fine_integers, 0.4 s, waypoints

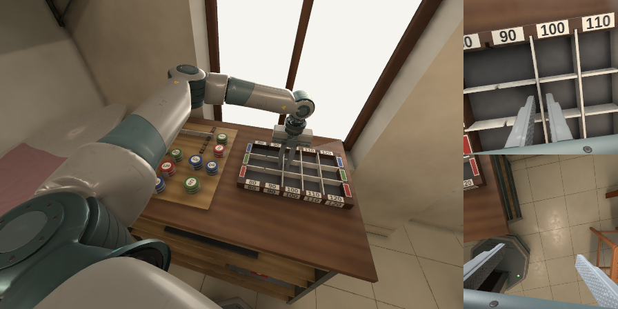R 474 -339 283, 0 0 -100, 0 -100 0, 128. L 655 161 45, 0 0 -100, 36 -93 0, 20. Base. Head 35 43. Camera 123 46 576, 59 41 -69, 57 -82 0
47350,-33926,28305,-31401,9,30,12800,65537,16149,4544,30852,5807,-28,2018,0,0,0,6080,7592

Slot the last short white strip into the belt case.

47339,-33975,28288,-31406,9,11,12800,64950,23469,8348,29971,9431,-10,2018,-55,-33,-4,6077,7592
